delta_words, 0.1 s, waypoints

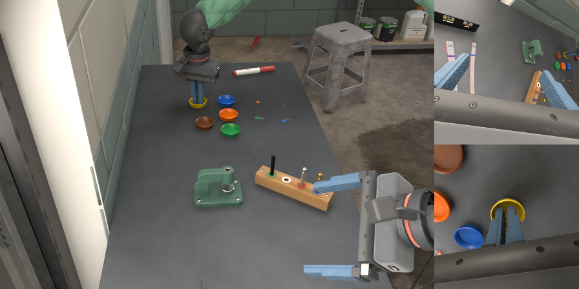R -52 611 1015, 0 100 0, -95 0 30, 6. L 143 444 399, -68 59 44, 21 -43 88, 110. Camera 1476, 0 60 80, 100 0 0

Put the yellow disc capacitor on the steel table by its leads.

R away 1 tipnear 1 open 2 L away 1
